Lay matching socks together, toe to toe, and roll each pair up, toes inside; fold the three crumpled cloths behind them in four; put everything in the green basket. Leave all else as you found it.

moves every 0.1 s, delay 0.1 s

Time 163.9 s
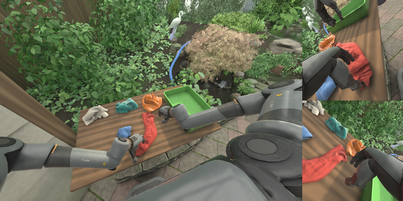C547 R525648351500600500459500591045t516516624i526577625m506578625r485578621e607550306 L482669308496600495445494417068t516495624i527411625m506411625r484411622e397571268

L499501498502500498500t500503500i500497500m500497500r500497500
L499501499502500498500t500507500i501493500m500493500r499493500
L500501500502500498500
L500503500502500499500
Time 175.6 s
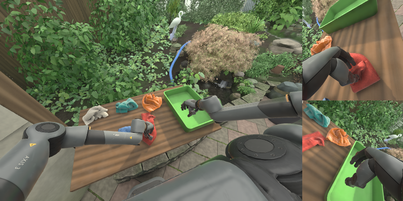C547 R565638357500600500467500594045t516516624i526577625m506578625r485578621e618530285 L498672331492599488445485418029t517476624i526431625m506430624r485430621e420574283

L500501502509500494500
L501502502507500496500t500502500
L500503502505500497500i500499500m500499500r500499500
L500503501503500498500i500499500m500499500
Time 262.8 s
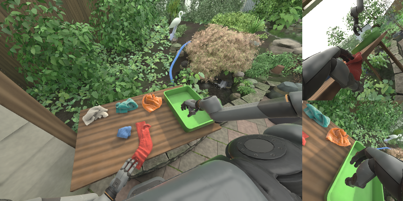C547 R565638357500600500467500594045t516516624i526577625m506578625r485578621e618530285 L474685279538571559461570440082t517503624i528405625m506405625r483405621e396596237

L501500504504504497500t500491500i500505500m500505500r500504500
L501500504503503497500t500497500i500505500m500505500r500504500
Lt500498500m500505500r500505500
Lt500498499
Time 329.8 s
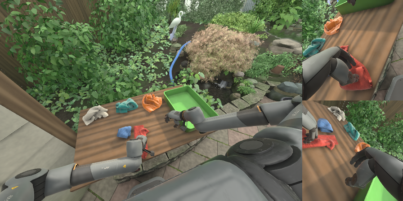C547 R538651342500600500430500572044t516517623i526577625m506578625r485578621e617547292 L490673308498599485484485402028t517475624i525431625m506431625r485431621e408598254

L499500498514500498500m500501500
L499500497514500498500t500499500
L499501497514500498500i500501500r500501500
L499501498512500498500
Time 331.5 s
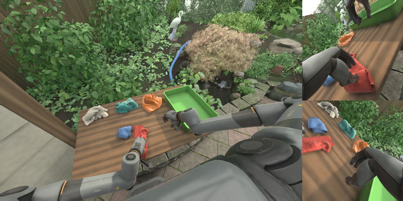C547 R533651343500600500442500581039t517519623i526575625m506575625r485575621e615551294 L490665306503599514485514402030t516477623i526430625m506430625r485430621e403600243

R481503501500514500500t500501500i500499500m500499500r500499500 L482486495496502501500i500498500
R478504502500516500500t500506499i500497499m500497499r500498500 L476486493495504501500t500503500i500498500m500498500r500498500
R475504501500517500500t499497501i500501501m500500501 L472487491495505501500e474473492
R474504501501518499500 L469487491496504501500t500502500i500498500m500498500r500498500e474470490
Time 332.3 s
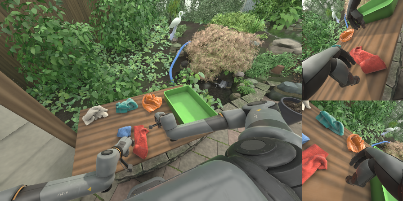C547 R514654344500600500487500599034t517521624i526572625m506573625r485572621e601573305 L470654299500600502475502403038t516480623i526426625m506426625r485426621e385580236

R474508501500517499500t500501500m500498500r500499500 L470496492497503501500i500499500m500499500
R475509501501517500500m500499500r500498500 L469497493497503500500t500501500i500499500m500499500r500499500
R478510501501514500500t500505499i500497499m500498499 L468497493497503500500
R482510501500511500500t500502500i500499500m500498500e473516504 L468497494497503501500t501502500i500499500m500499500r500499500
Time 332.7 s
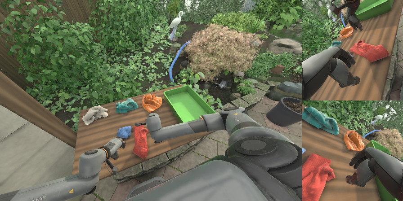C547 R503658345500600500514500599031t517523624i526570625m506571625r485571621e587586308 L456652296500600498470498405041t516482623i526425625m506424625r485425621e379568229

R488510500500508500500t500504499i500497499m500498499r500499500e480510503 L468498495498502501500r500499500
R493510500500505500500t500499500i500501500m500499500 L469498495498502501500i500499500m500499500r500499500
R497511501500503500500 L471498495498502501500t500501500
R500514500i500501500 L474498496498502501500i500499500m500499500r500499500
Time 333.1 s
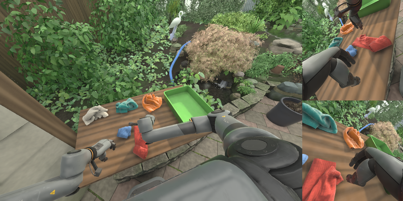C547 R497663345500600500526500596026t517526623i525568624m506569624r485569621e578592309 L442651293498600494467494406043t517483623i526424625m506423625r485424621e376557222

R500516499 L478499497
R500516500 L483499498499501501500
R500514500 L490499499
R500511500 L497500500499500500500
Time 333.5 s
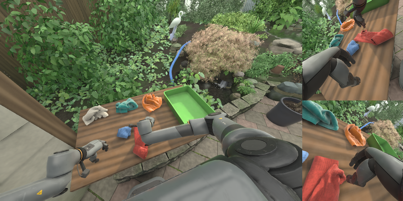C547 R497669345500600499527501596028t517524623i526569624m506569624r485569621e576594308 L433651292497600492465492407044t517484623i526423625m506423625r485423621e375550218

R500506500
L500500500
hold
hold
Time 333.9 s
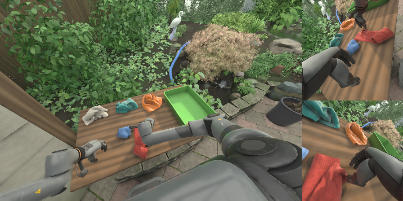C547 R497672345500600500527500596028t517524623i526569624m506569624r485569621e575595307 L432651292497600491464491407044t517484623i526423625m506423625r485423621e375549218

R498502499501493500500
R495504498500486500500e504493505
R494505498500485500500
R494506498500487500500
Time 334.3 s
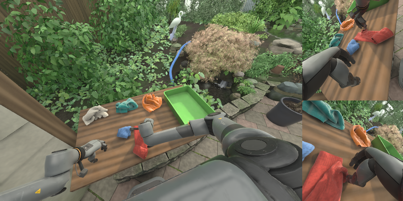C547 R495673345500600500515500599028t517524623i526569624m506569624r485569621e576594308 L432651292497600491465491407044t517484623i526423625m506423625r485423621e375549218

R497506499500492500500
R499505500
R500505500
R500505500
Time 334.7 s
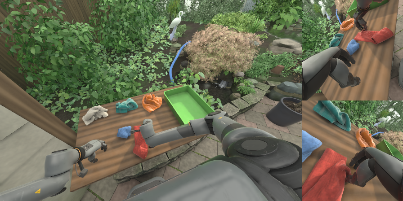C547 R494676344500600500505500600028t517524623i526569624m506569624r485569621e577593308 L432651292497600491465491407044t517484623i526423625m506423625r485423621e375549218

R500504500
hold
R500501499
Rt500502500i500499500m500498500r500498500
Rm500499500r500495500
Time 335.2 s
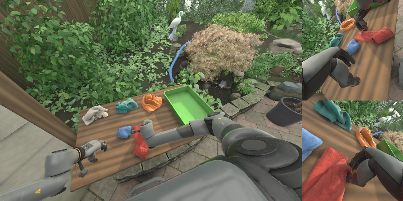C547 R494677344500600500505500600028t517525623i526569624m506569624r485569621e576594308 L432651292497600491465491407044t517484623i526423625m506423625r485423621e375549218

Rt501509498i500496499m500498499
Rt501500500i500501500m500500501r500499500
Rt501507499i500497500m500498500r500498500
Rt500497501i500501501m500500501r500502500
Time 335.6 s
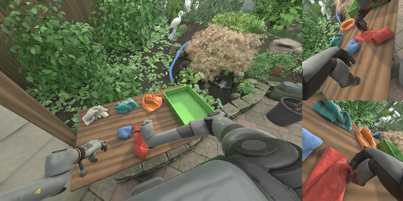C547 R494677344500600500505500600022t517529622i525567624m506568625r486565621e576594308 L432651292497600491465491407044t517484623i526423625m506423625r485423621e375549218

Rt500502500i500498500m500498499r500498500
Rt500509498i500495499m500496499r500497500
Rt501515496i499491498m500494498
R500500499t501516495i499491497r500497500
R500500498t501512496i499493498m500495499r500497500
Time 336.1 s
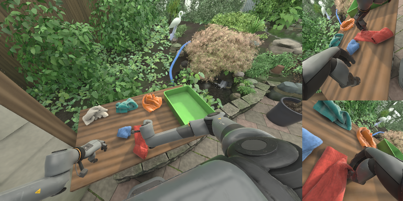C547 R494677344500600500505500600005t518539620i525561623m506563623r486562621e576594308 L432651292497600491465491407044t517484623i526423625m506423625r485423621e375549218

R500500498i500495499r500497500
R500500498
R500500497t501506498i500494498m500497499r500498500
Rt501507498i499493498r500498500
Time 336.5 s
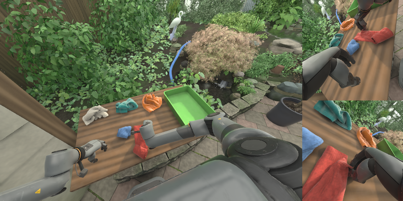C547 R494677343500600500505500600000t518544619i525559623m506559623r486559621e576594308 L432651292497600491465491407044t517484623i526423625m506423625r485423621e375549218

R500500498t501508498m500497500r500498500
R500500498r500498500
R500500498t501508497i499491498m500497500r500498500
Rt501509497i499490497r500498500
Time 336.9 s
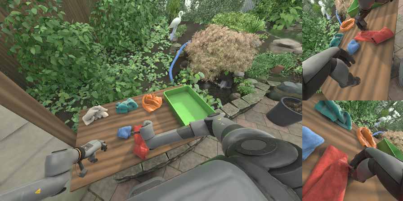C547 R494677342500600500505500600000t518544620i525560624m506557623r487557621e576595307 L432651292497600491465491407044t517484623i526423625m506423625r485423621e375549218

R500499499m500496499r500498500
Rt502510496i499490497r500498500
hold
Rt502511496
Ri499489496m500496498r500499500
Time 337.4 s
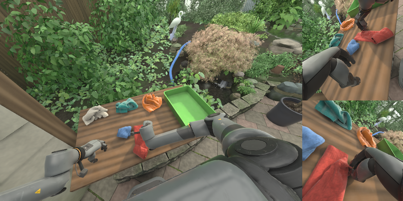C547 R494677342500600500505500600000t518544621i525559624m506556624r487554621e577595307 L432651292497600491465491407044t517484623i526423625m506423625r485423621e375549218

Rr500499500
Rm500495498
Rr500499500
hold
Rt501512495i499488496
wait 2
R500498502500498500500
R501495504500495500500
R501493506500493500500m500495498
R501492507500492500500
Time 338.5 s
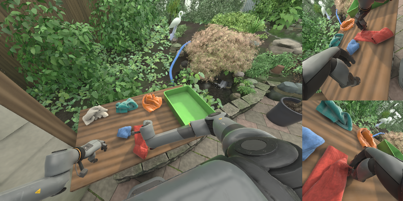C547 R494676343500600500502500600000t517544621i525559625m506556624r487553621e578593308 L432651292497600491465491407044t517484623i526423625m506423625r485423621e375549218

R500492508500491501500r500499500e506488507
R500493509500491501500e506487508
R498495508500491500500
R496496507500491500500
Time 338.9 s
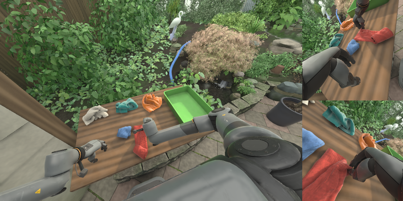C547 R494673346500600500489500599000t517544621i525559625m506556624r487552621e580589310 L432651292497600491465491407044t517484623i526423625m506423625r485423621e375549218

R496497507500490500500
R495497507500490500500
R494497507500490500500
R493498507500490500500
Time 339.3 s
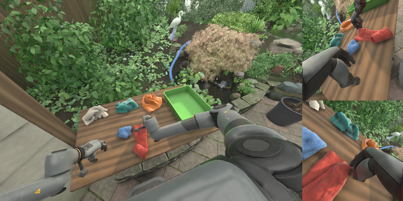C547 R492671350500600500474500597000t517544621i525559625m506556624r487552621e581586312 L432650292497600491465491407044t517484623i526423625m506423625r485423621e375549218

R493498506500490500500
R493499506500491501500
R493500505500491501500
R493501505500491500500
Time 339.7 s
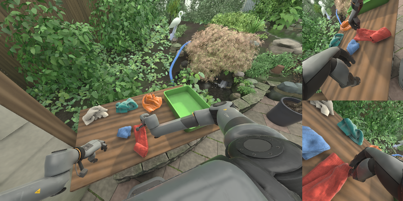C547 R489671352500600500460500592000t517544621i525559625m506556624r487552621e580583314 L432650292497600491465491407044t517484623i526423625m506423625r485423621e375549218

R492502505500491500500
R490503504500492500500
R490503504500492500500e491496506
R491503504500492500500
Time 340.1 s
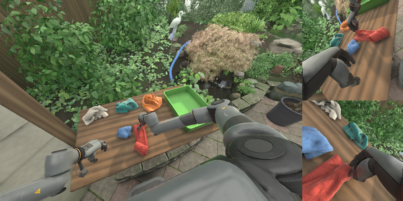C547 R486672354500600500448500586000t517544621i525559625m506556624r487552621e578583316 L432650292497600491465491407044t517484623i526423625m506423625r485423621e375549218

R494503504500494500500
R495503502500495500500
R497502500
R499500500
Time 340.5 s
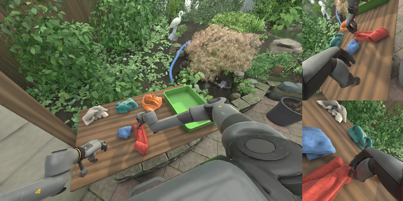C547 R483673356500600500440500580000t517544621i525559625m506556624r487552621e575582318 L432651292497600491465491407044t517484623i526423625m506423625r485423621e375549218

hold
hold
R500500500
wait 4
R498501499500501500500
R495502498500503500500
R493503498500504500500
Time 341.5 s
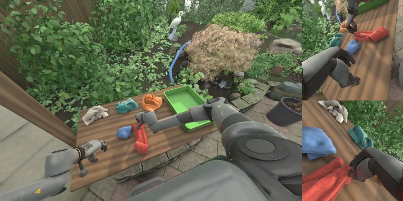C547 R482673356500600500440500580000t517544621i525559625m506556624r487552621e574582318 L432651292497600491465491407044t517484623i526423625m506423625r485423621e375549218

R493504497500504500500
R494503497500503500500
R496502499500502500500
R497501500t501508498i499491497m500497499r500502500
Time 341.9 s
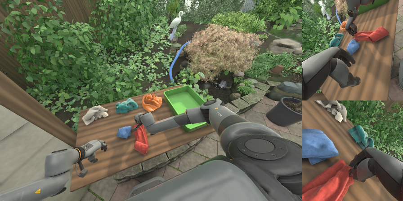C547 R479675355500600500444500583000t517544621i525559625m506556624r487552621e571585317 L432651292497600491465491407044t517484623i526423625m506423625r485423621e375549218

Rt500497501i500497499m500502500r499506500
Rt499489503i500502500m500505501r499508500
R500499500t499488503r499508500
Rt500489502i500503500m500504501
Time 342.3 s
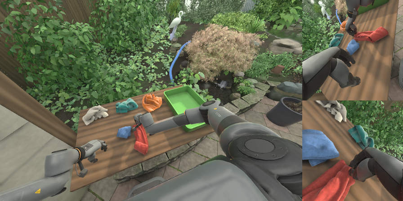C547 R478675355500600500445500584000t517541622i525558624m506557624r487557621e571585317 L432651292497600491465491407044t517484623i526423625m506423625r485423621e375549218

Rt500496500m500502500r500502500
hold
Rt500499500i500502500m500502500r500502500
R500499501t500497500i500503500m500503500r500503500
R500498501
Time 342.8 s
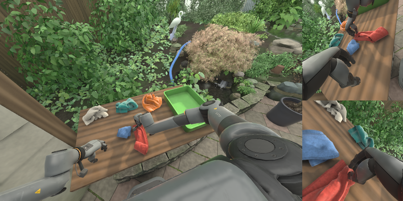C547 R478675355500600500445500583013t517532623i525561624m506562625r486562621e571585317 L432651292497600491465491407044t517484623i526423625m506423625r485423621e375549218

R500496500500501500500i500502500m500502500r500502500
R501494499t500498500i500502500m500502500r500502500
R501490500500502500500
R501487499500503500500t500498500i500502500r500502500
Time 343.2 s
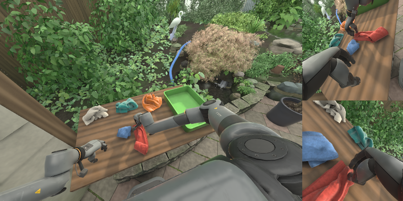C547 R479673355500600500446500584019t517529624i525564624m506565625r486565621e571584317 L432651292497600491465491407044t517484623i526423625m506423625r485423621e375549218

R501486499500504500500r500501500
R502486498500505500500t500497500i500503500m500502500r500502500
R504486496500507500500m500503500r500502500e505494502
R506487491501508500500r500502500
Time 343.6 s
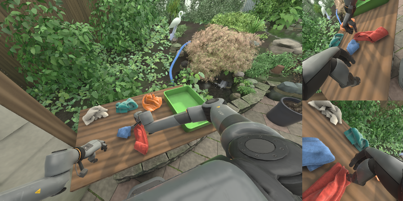C547 R479667354500600500451500587022t517527623i525566624m506566625r486567621e573583318 L432651292497600491465491407044t517484623i526423625m506423625r485423621e375549218

R510487486502511501500t500497500i500503500m500503500r500503500
R513487482502513501500
R514488479502514501500t500495500i500504500m500504500r500504500
R514489479503514500500t500498500i500502500m500502500r500502500
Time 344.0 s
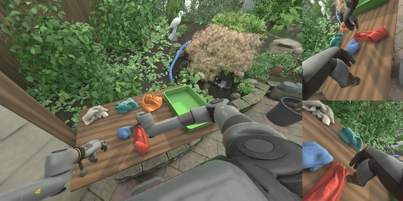C547 R483661349499600502465497594029t517524623i526570625m506570625r485570621e577582316 L432650292497600491465491407044t517484623i526423625m506423625r485423621e375549218

R512490482503512500500t500495500i500504500m500505500r500505500
R509492486502509500500e504502496 L500500500
R505496492
hold
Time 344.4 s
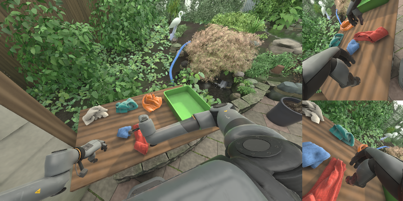C547 R488657341499600507483493598038t516520623i526574625m506574625r485574621e581585313 L432651292497600491465491407044t517484623i526423625m506423625r485423621e375549218

R500501500500500500500
hold
hold
R499500493500503500500
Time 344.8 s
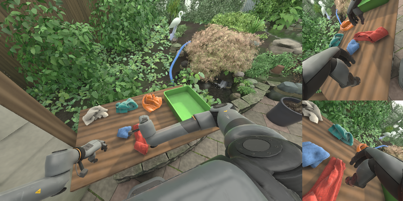C547 R489657341499600507484493598040t516519623i526575625m506575625r485575621e581585313 L432651292497600491465491407044t517484623i526423625m506423625r485423621e375550218

R498501485501506500500
R497502479501509500500
R496502475502511500500
R495502471502513500500e482520491
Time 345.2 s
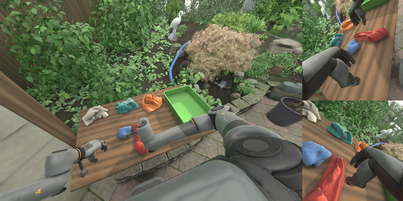C547 R488658335499600508492492599040t516518623i526575625m506575625r485575621e579589311 L432651292497600491465491407044t517484623i526423625m506423625r485423621e375550218

R495503468502514499500e479522490
R495504467502514499500e478524486
R495504467502514499500i500501500e478524483
R495503469502514499500e478522481
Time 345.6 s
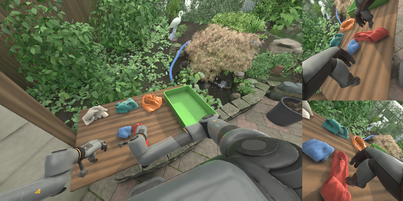C547 R486659322501599511512489599040t516518623i526575625m506575625r485575621e570598306 L432650292497600491465491407044t517484623i526423625m506423625r485423621e375549218

R495504471502513499500e478520481
R495505474503511499500e481519478
R495505478503509500500e488525463
R497505484502507500500e494524458
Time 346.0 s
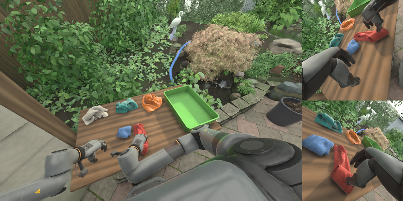C547 R484660309505599514531485594040t516518623i526575625m506575625r485575621e561608297 L432650292497600491465491407044t517484623i526423625m506423625r485423621e375549218

R499505489502505499500e496517466
R500507495503502499500e496508481
R500509499503500499500
R499511500503500499500
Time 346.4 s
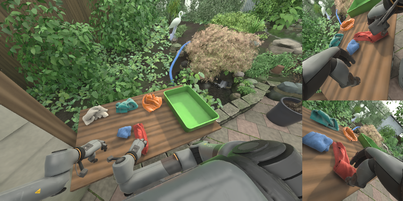C547 R483663305507598517538482591040t516518623i526575625m506575625r485575621e559615283 L432650292497600491465491407044t517484623i526423625m506423625r485423621e375549218

R499513499503500499500i500499500
R500514499503500499500
R500515499503500499500
R500514499502500499500
